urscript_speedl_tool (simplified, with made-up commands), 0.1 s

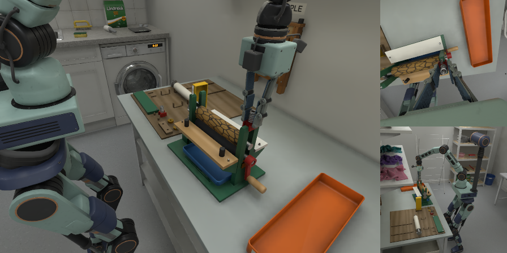R 161 272 451, 0 100 0, 57 0 -82, 24. Base. Camera 519, 1 56 83, 100 -1 0

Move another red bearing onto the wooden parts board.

speedl(in_tool([0.001, -0.013, -0.149, 0.00, 0.00, 0.00]), a=5)
rq_move(228)
set_base([0.000, 0.000, 0.00])
